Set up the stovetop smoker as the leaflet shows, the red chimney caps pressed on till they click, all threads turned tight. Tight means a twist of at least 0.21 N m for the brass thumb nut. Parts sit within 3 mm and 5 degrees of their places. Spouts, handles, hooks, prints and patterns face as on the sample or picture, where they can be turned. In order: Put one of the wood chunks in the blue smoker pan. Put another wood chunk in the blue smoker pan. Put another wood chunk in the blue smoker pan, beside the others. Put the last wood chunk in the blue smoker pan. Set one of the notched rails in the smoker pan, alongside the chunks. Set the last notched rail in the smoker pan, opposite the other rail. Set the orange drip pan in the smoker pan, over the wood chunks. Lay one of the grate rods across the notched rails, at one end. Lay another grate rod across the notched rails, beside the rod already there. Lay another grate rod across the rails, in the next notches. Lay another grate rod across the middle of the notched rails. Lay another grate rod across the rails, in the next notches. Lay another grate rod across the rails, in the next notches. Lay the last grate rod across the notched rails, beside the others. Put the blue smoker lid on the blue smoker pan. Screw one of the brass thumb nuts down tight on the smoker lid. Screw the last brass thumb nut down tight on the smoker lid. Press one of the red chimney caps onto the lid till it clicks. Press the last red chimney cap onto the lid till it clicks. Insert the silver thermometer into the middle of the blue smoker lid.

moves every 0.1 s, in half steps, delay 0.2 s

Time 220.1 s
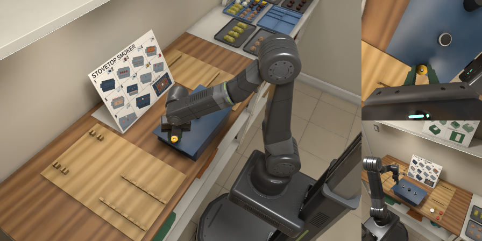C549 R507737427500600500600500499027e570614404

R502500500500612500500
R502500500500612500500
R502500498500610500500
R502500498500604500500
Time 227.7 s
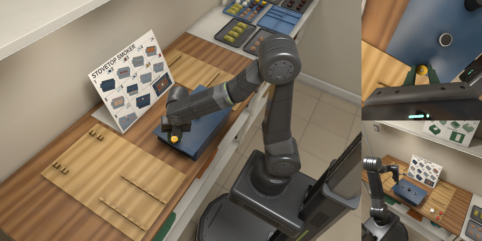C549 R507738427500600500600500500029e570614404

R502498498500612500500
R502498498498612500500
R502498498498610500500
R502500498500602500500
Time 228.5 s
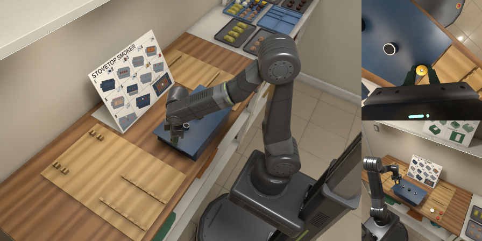C549 R507738427500600500515500401029e570614404

R502498498500500500510
R502498498500500500507
hold
hold
R502500500500476500500
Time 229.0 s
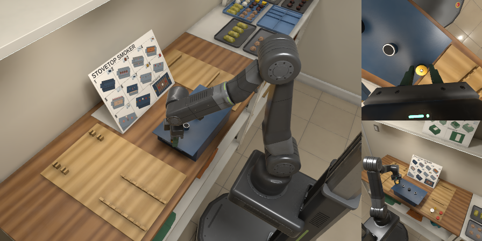C549 R508738427500600500513500401039e570614404

R502500500500434500500
R500500500500404500500
R500498500500394500500
R502498500500392500500
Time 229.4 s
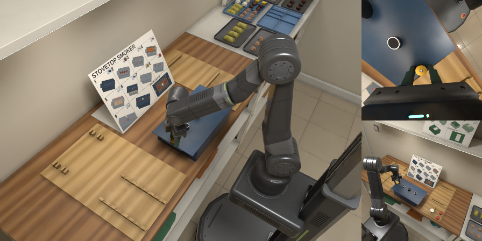C549 R508738427500600500544500410036e570614404

R502500500500392500500
R502500500500392500500
R502498500500392500500
R502498500500392500500
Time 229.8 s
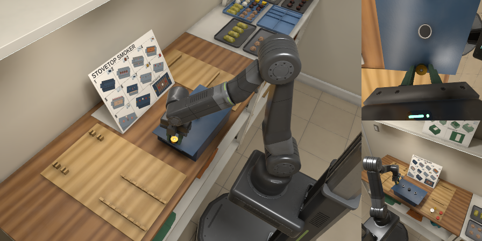C549 R508738427500600500595500469036e570614404

R502500500500392500500
R500500500500394500500
R500498500500394500500
R502498500500392500500
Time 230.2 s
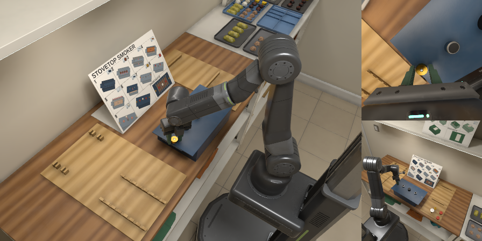C549 R508738427500600500588500547036e570614404

R502500500500392500500
R502500500500392500500
R502498500500392500500
R502498500500394500500
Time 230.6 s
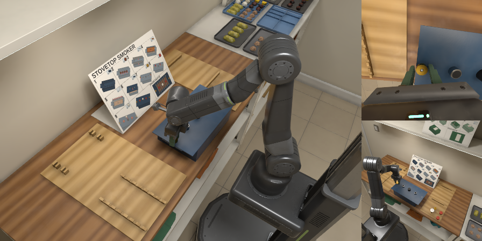C549 R508738427500600500528500596036e570614404

R500500500500394500500
R500500500500392500500
R502498500500392500500
R502498500502392500500
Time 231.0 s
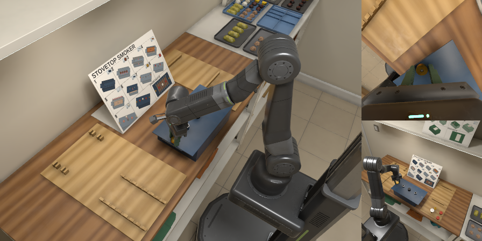C549 R507738427500600499451500587036e570614404

R502500500500392500500
R502500498500394500500
R502500500500394502500
R502498500500416502500
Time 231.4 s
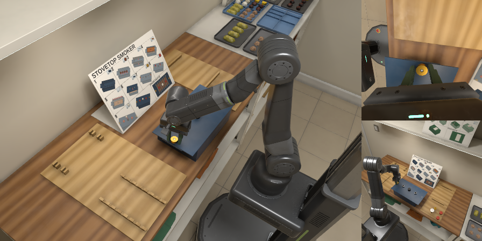C549 R507738427500600500403501525036e570614404

R502498500500458500500
hold
hold
R500500500500502500464
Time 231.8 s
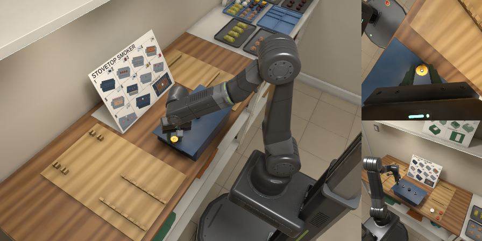C549 R508738427500600500403500477036e570614404

hold
R502498500500500500500
hold
hold
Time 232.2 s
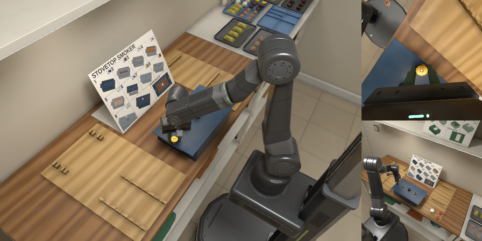C549 R508738427500600500403500477029e570614404

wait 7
R502496498500544500500
R502496498500590500500
R502496498500608500500
R502496500500608500500
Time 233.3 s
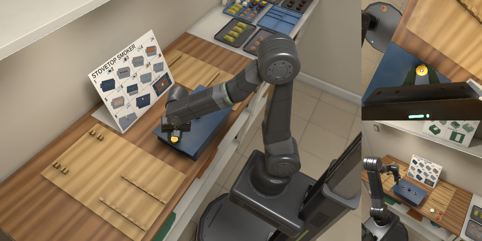C549 R507738427500600500400500499029e570614404

R502496500500608500500
R502496500500608500500
R502496498500608500500
R502496498500608500500
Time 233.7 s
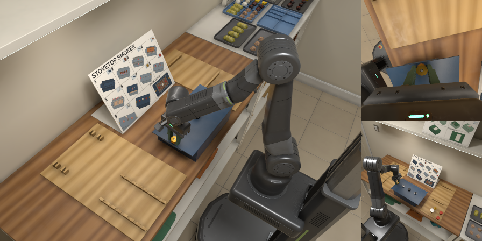C549 R507738427500600500430500571029e570614404

R502496498500608500500
R504496499500608500500
R504496499500608500500
R502496498500610500500
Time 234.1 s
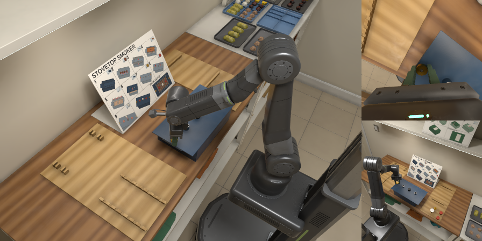C549 R507738427500600500503500600029e570614404

R500498500500610500500
R500498500500602500500
R502498500500566500500
hold
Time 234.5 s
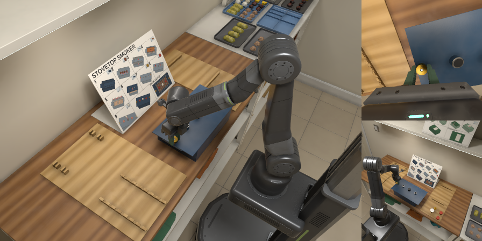C549 R508738427500600500573500568027e570614404

hold
hold
R502498500500532500500
R502498500500556500500
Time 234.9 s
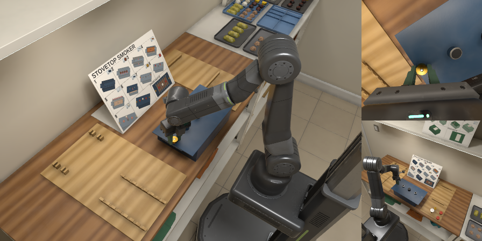C549 R508738427500600500585500553028e570614404

R502498500500544500500
hold
hold
hold
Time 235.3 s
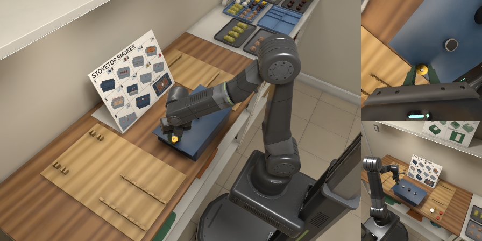C549 R508738427500600500596500529029e570614404

R502498500500502500511
hold
hold
hold
R502490500
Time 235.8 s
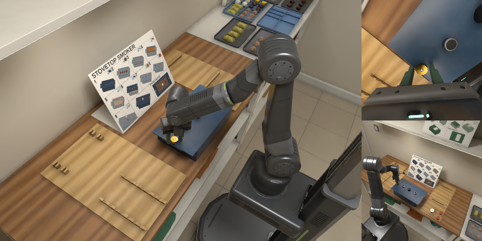C549 R508737427500600500596500528040e570614404

R502474500500498500500
R508456508500494500506
R518440522500486500500
R531442546500480500500
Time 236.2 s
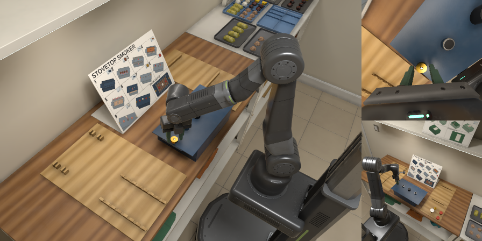C549 R508735427500600500596500529040e572614404

R546462569500478500500
R557484586500476500500
R560500591500474500500
R560506591500474500500
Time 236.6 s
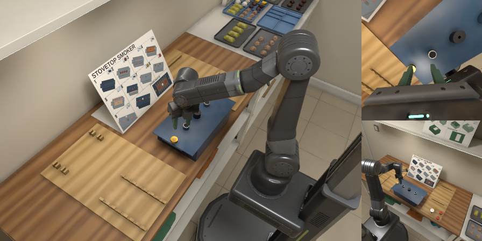C549 R515724439500600500590500543046e582611405

R560508591502474500500
R560510591502474498500
R560510591502476498500
R560508591500476498500
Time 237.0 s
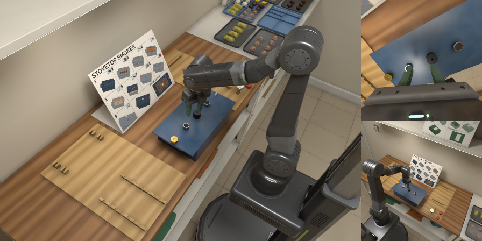C549 R527725456499600500582501558046e585611410

R560508591500474500500
R560508591502474500500
R560510591502474498500
R560508591502474498500
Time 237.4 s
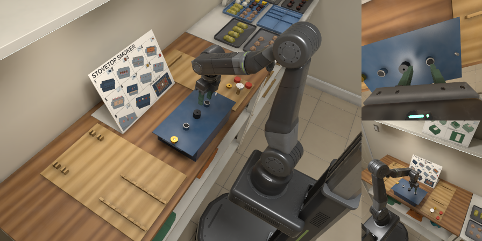C549 R541727478499600499568501574046e585612418

R560510591502476500500
R560508591502476500500
R560508593502474498500
R560508591500474498500
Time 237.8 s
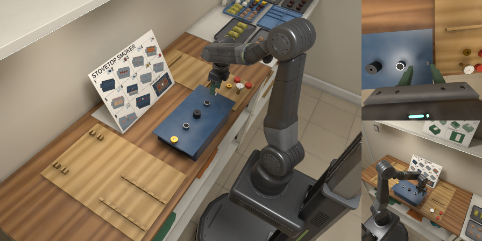C549 R554729497499600500553501585046e584614428

R558508589500476498500
R558510589502476500500
R558516589502474500500
R554530579502476500500
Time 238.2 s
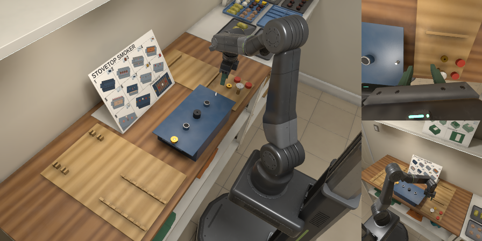C549 R567731517500600499536501593046e585619441

R545548567502476498500
R531558546500480498500
R516558522500486500500
R505546505502492500500
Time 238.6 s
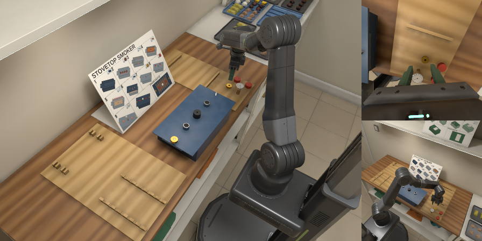C549 R577737532499600500520500598046e586626456

R500532498
R500518498
hold
hold
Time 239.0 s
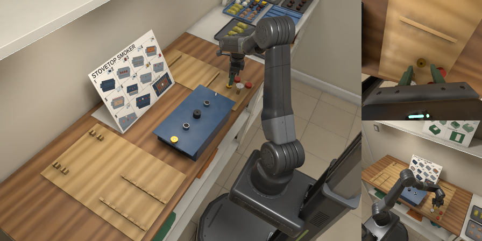C549 R579748535500600500513500599046e585631463

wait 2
R499498496
hold
R499498496
hold
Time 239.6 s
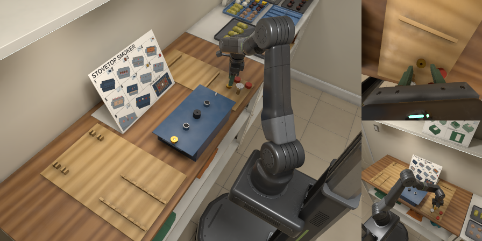C549 R579749535500600500513500599046e585631464

hold
hold
R501512496
R499526496500498500500
R498532498
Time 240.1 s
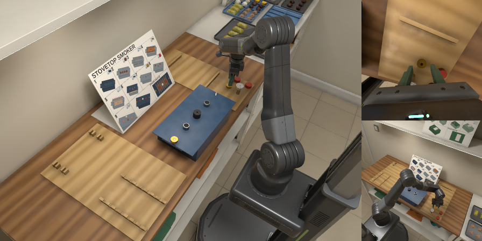C549 R579749535500600500513500599046e585631464

R500532498
R500526498
R500518498
R500508498
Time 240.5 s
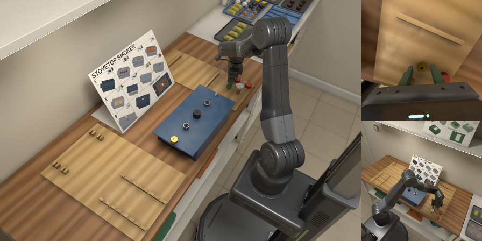C549 R578754535500600500512500599046e584634467

hold
hold
R500498498500500500460
R500498498500500500460
R500498498500500500460
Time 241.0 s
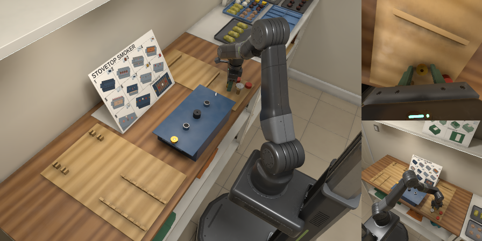C549 R578758535500600500512500599046e583635468

R500498498500500500466
hold
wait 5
R501484496502496500500
R499468496502488500500
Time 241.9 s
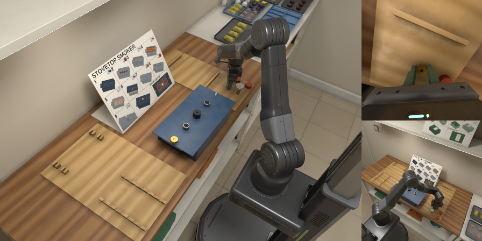C549 R578758535500600500512501599028e583635468

R496462491500476500500
R495464487500468500500
R492466482500464500500
R490468479500462500500
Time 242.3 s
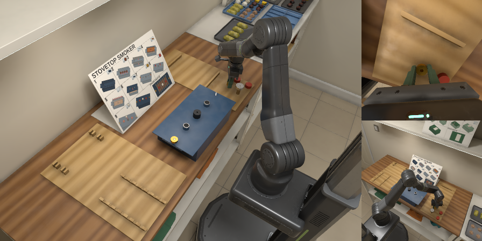C549 R578753534500600500503500600028e584633465

R487470477500460500500
R487472477500462500500
R485474474500462500500
R485474474500462500500
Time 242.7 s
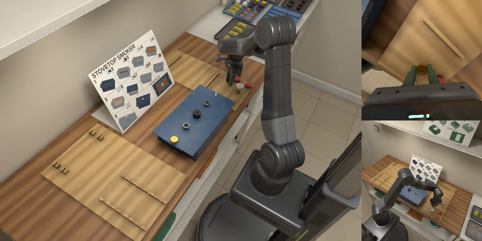C549 R576747531500600500478500598028e584628460

R486474472500462500500
R486476472500462500500
R486476472500462500500
R484476472500462500500
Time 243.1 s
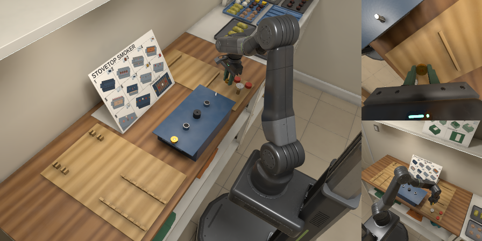C549 R573742526500600500451500587028e584625454

R484476472500462500500
R483478474500462500500
R486478472500462500500
R486476472500462500500
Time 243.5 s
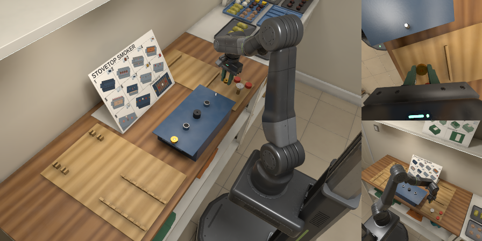C549 R569736520500600500426500567028e584622448

R486474472500462500500
R484476472498462500500
R484478472500462500500
R484478472500462500500
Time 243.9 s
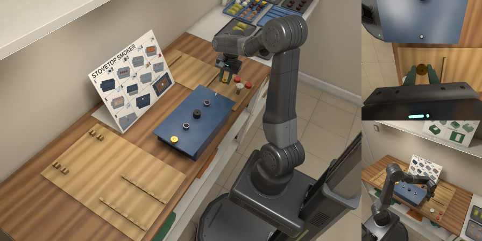C549 R566732515500600500411500547028e584619442

R484476472500462502500
R486478472500462502500
R486478472500462500500
R484478472500462500500
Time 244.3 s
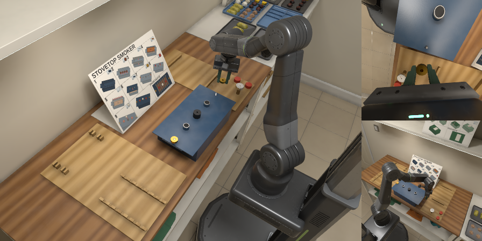C549 R562727509500600500401500516028e585616436

R484480472500462500500
R484482470500462500500
R484490472500462500500
R485498474500464500500
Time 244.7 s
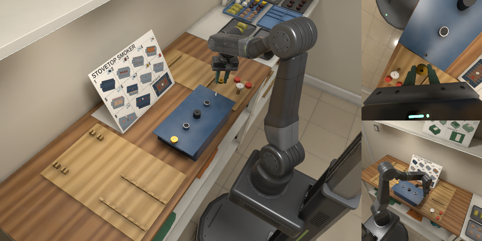C549 R559723503500600500401500487028e586614430

R491510484500478500500
R497516493500492500500
R500512498
R500504498
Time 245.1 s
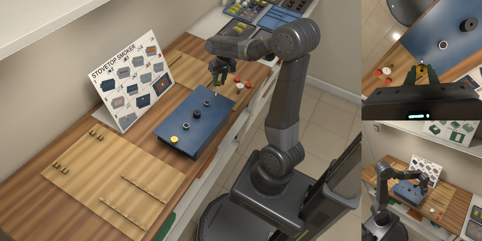C549 R556722498500600500407501464028e586613427

R500500498
hold
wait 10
R500512498
R500526500
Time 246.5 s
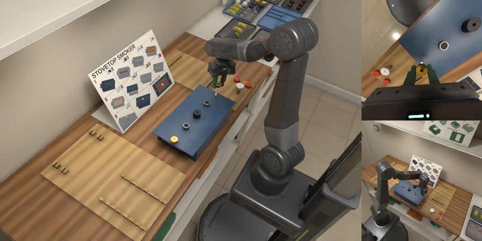C549 R555724498501600500407500463028e586614428

R500534500
R500532498
R500526498
R500520498
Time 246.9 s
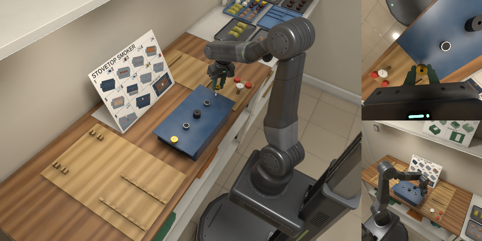C549 R555729498501600500407500463028e584615430

R502518498
R502516498
R500512498
R500510498
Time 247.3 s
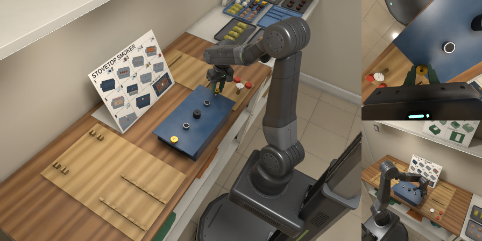C549 R555734498501600500407500463028e582616433

R500506498
hold
hold
R500502498500546502500
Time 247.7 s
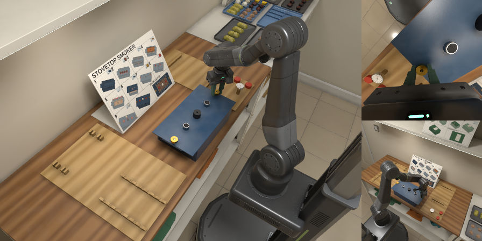C549 R556736498500600500407500463028e581616434

R500502498500592502500
R500502498500610500500
R500502498500612500500
R500502498500612500500
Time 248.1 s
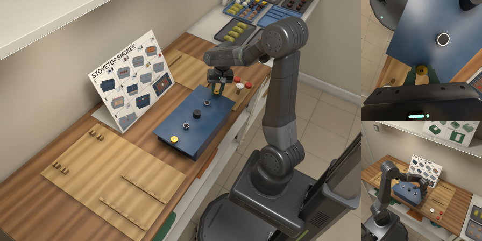C549 R555736498500600500400500505028e581616434

R500502498500612500500
R500502498500612500500
R500502498500614500500
R500502498500614500500
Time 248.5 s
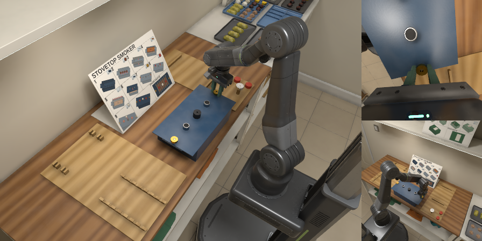C549 R555736498500600500428500570028e581616434

R500502498500612500500
R500502498500612500500
R500502498500612500500
R500502498500612500500
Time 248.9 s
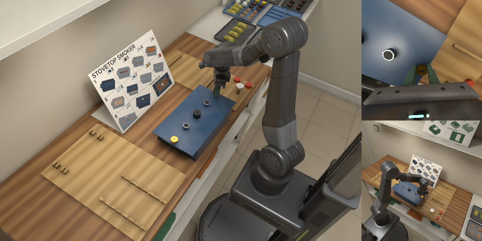C549 R555737499500600500513500599028e581617434

R500502498500612500500
R500502498500612500500
R501502496500614500500
R501502496500614500500
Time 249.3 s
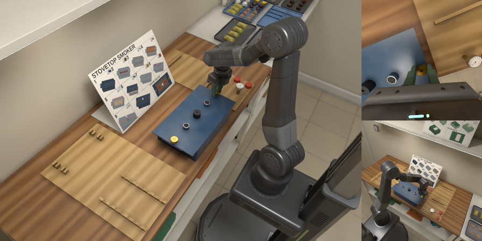C549 R555737499500600500582500558028e581617434

R501502496500612500500
R501502496500612500500
R501502496500612500500
R501502496500612500500
